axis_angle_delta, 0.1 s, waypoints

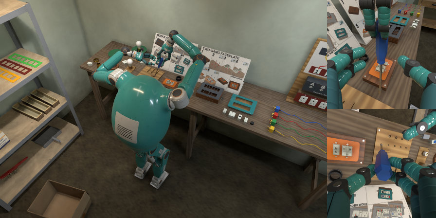R 449 128 1080, -19 32 -93, -26 90 36, 12, tips 0 -14 145, 12 19 146, -12 11 146. L 415 191 1065, 40 -85 -35, -90 -43 0, 50, tips 0 35 145, 12 -33 147, -12 -33 146. Base. Camera -872 -680 2171, 58 35 -73, 51 -86 0

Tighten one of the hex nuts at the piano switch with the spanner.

right position: 0.0 0.2 -0.1; rotation: -0.03 0.47 -0.88 3.4; gripper: 0.1; thumb: 0.0 1.2 -0.5; index: 0.0 -1.2 -0.4; middle: 0.0 -0.5 -0.2
left position: 0.0 0.0 0.0; gripper: 5.0; thumb: 0.0 0.0 0.0; index: 0.0 0.0 0.0; middle: 0.0 0.1 0.1
base: 0.0 0.0 0.0
